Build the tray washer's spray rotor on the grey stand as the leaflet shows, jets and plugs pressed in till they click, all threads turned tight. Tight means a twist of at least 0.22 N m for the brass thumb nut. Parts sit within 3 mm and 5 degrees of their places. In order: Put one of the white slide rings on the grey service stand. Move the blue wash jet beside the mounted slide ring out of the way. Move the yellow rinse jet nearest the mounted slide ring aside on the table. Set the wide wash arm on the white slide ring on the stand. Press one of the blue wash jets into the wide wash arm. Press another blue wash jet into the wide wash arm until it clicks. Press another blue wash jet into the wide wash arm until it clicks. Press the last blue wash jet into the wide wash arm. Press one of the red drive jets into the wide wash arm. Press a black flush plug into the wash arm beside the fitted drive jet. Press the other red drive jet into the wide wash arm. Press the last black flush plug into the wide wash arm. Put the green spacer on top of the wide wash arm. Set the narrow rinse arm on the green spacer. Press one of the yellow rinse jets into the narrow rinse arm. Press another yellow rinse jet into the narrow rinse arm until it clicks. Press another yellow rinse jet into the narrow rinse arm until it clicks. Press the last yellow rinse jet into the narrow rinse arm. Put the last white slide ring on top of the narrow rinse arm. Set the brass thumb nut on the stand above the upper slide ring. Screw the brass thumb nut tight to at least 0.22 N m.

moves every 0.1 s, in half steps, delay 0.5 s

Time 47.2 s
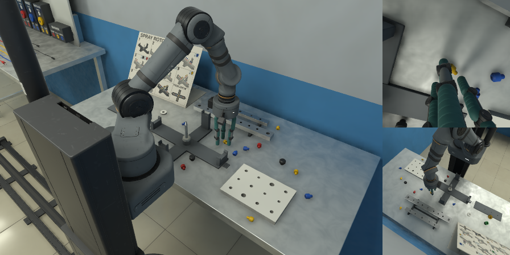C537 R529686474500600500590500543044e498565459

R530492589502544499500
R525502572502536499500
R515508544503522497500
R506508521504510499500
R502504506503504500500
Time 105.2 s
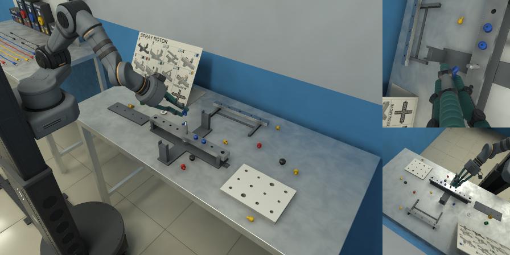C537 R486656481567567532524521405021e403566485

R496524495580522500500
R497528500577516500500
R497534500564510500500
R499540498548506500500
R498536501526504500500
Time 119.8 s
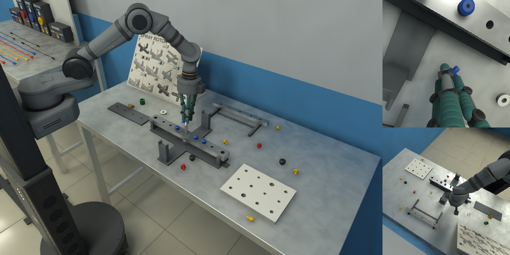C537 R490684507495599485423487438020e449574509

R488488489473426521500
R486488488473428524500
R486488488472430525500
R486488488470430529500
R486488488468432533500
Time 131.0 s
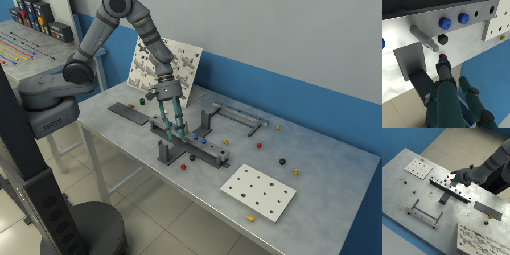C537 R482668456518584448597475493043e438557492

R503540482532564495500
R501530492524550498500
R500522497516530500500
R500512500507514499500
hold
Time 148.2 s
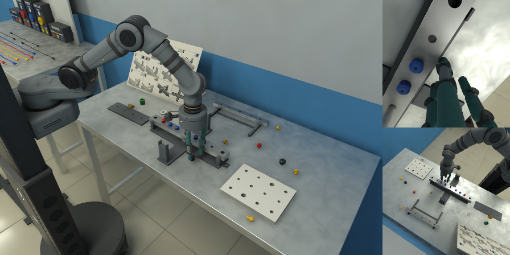C537 R496684451500600500558500418040e453573463

hold
hold
hold
hold
R500492500
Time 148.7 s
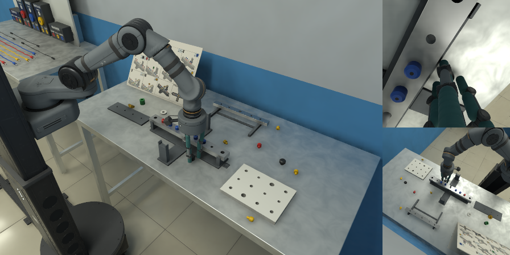C537 R496688450499600501557501418026e454575462

R498478501
R493450508500498500500
R488426514500494500500
R477414532500492500500
R465416549500492500500
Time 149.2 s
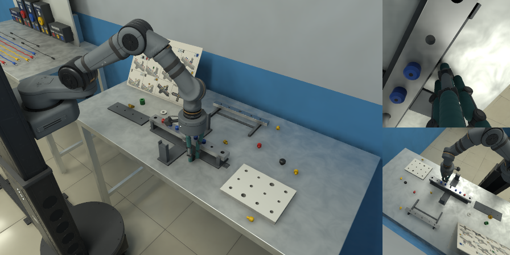C537 R496688450500600501557501418022e454575462

R454430565498490501500
R448446575500490503500
R443462582500490503500
R440478584500490503500
R438492588500490503500
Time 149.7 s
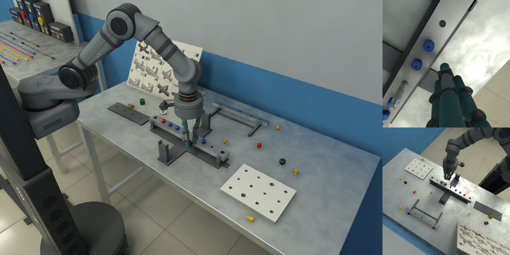C537 R492671455501600501561500421022e447565466

R438502588501490502500
R438514588501490502500
R439524587501490502500
R445538578500492503500
R453546566501492502500
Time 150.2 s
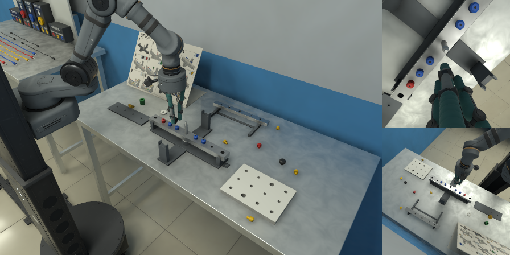C537 R476660479501600500569499427022e429550484

R469540545501494502500
R485528523500496500500
R493514508
hold
hold
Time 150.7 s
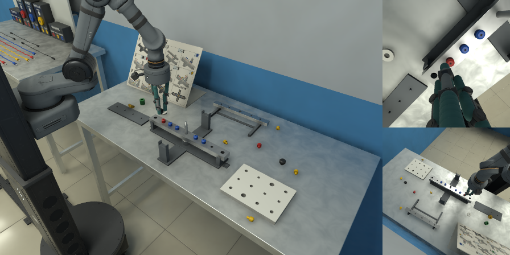C537 R461666500500600499574500433022e423548495

hold
hold
hold
R492504496
R482508494500498500500
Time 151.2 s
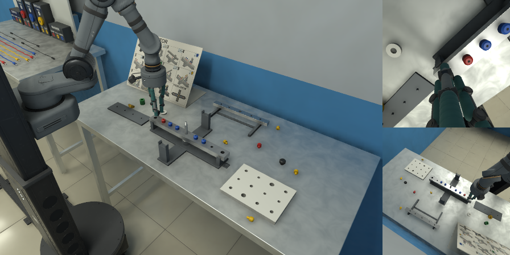C537 R458672505500600500576500435022e424550500

R485508494
R495506497
R500508500
R501508502
R500506500
R500504500
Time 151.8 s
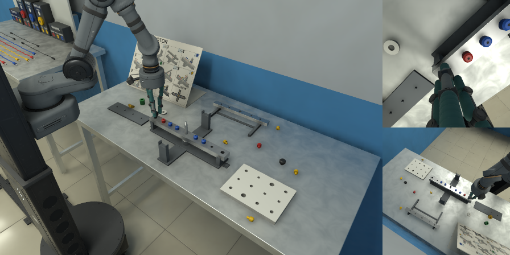C537 R456673504500600500577500436022e424550500

hold
R500502500
hold
hold
R500508500498500501500
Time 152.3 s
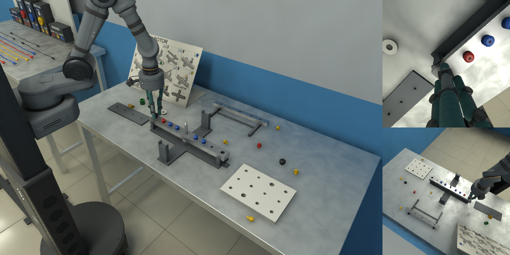C537 R456675504500600500577500436022e426550500

R500516500
R499516498
R499514498
R499516498
R499514498
R499516498
R499520498
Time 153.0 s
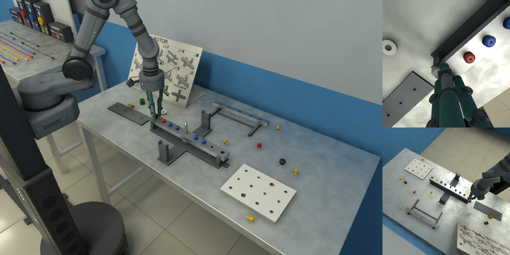C537 R456676504500600499577500436022e427551500

hold
hold
R500516500
R500510500
R500506500
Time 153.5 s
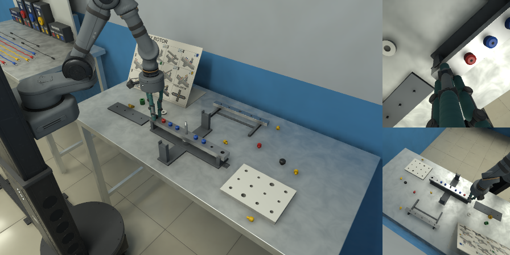C537 R456677504500600499577500436022e428552500

R500500500
hold
hold
R500500500500502500512
hold
hold
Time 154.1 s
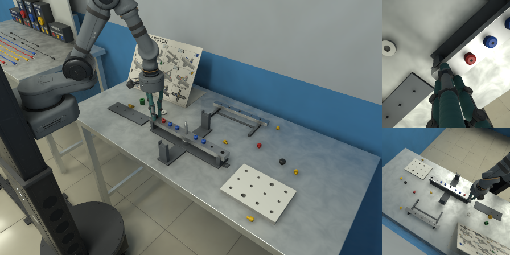C537 R456677504500600499577500436022e427552500

hold
R500498500
R500494500
R500488500500500500509
R502476506500506500500
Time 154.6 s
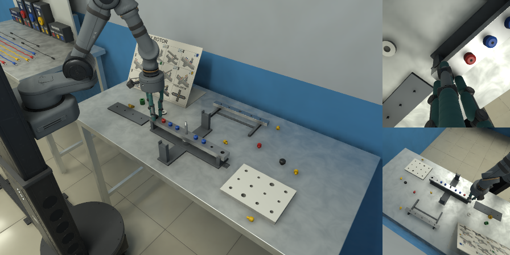C537 R456677504500600499576500435032e427552501

R505470519498514501500
R512476550496532501500
R519488577496548501500
R522504582494552499500
R518516567496544498500
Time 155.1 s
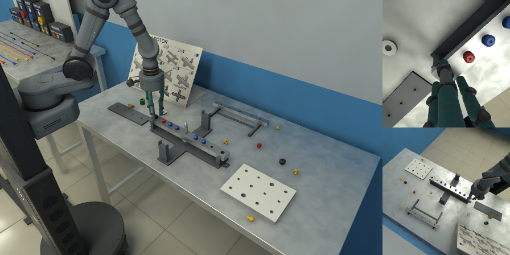C537 R456675504500600499576500434037e426551500

R510518541499530498500
R505514519500516500500
hold
R501502502
hold
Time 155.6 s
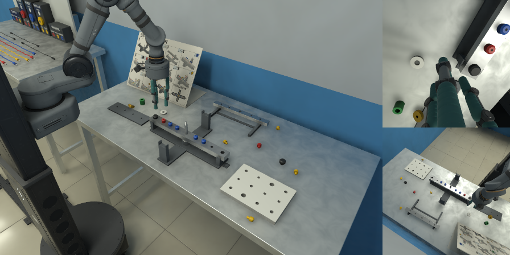C537 R460671520498600495547497412043e424552511

hold
B500498500
B500492500
B500485500
B499476500
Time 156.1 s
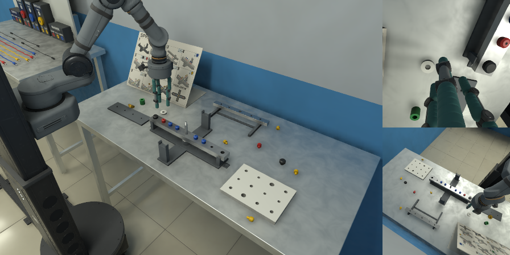C537 R461674524498600495538496407043e427555516

B499468500
B500461500
B500455500
B500449500
B500444500
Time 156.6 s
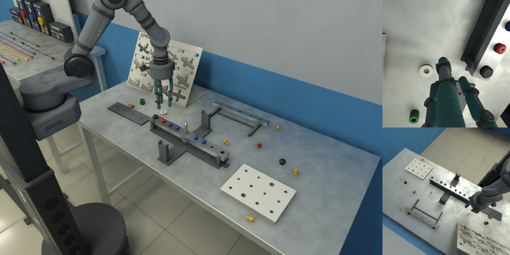C537 R464674521498600495538496407043e429555513

B500439500
B500436500
B500433501
B499431501
B499430500
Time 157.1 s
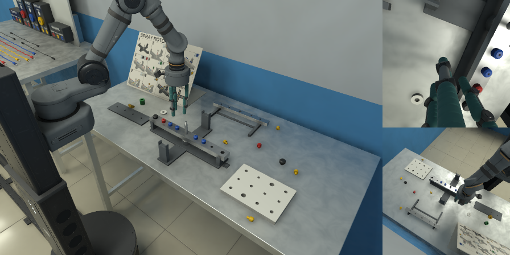C537 R483674506498600495538496407043e446555499

B500430500
B500431500
B500433500
B500436500
B499439500
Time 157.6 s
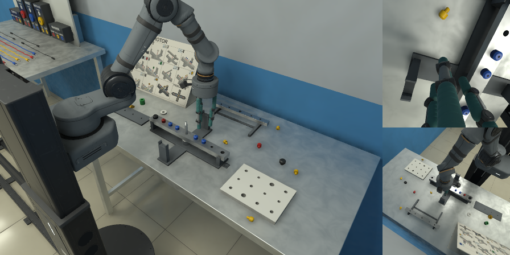C537 R511674482498600495538497408043e473555476

B499444500
B500449500
B500455500
B500462500
B500470500
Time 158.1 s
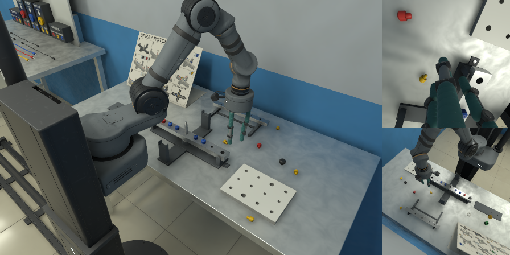C537 R539674458498600495538497408043e502555452

B500477500
B500485500
B500493500
hold
hold
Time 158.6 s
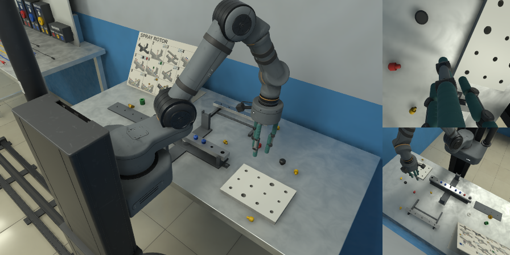C537 R560674441497600496538497408043e525555432

hold
hold
R503504510500506500500
R503506526499516498500
R506510552497530500500
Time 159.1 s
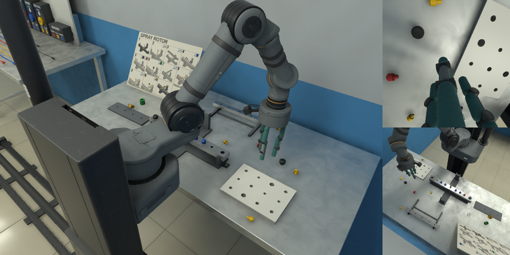C537 R563674438498600495538497408043e528555430

R510516574496544498500
R511520591493554498500
R513522600495560497500
R513524592496556495500
R510524577496548495500
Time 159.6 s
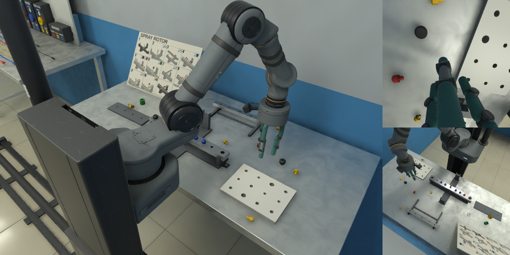C537 R563675442498600495530496405043e529556432

R507520551497534497500
R504516527497520497500
R503508510500508497500
hold
hold
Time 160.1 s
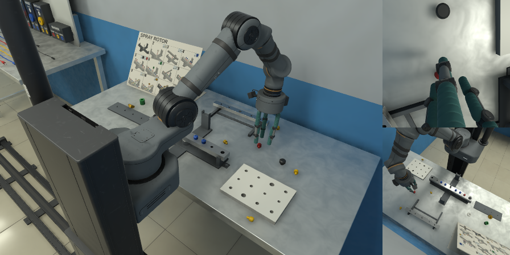C537 R567680466496599491480490403043e531567449

R497508497502498499487
R497518497
R499520498
R500518500
R499520498
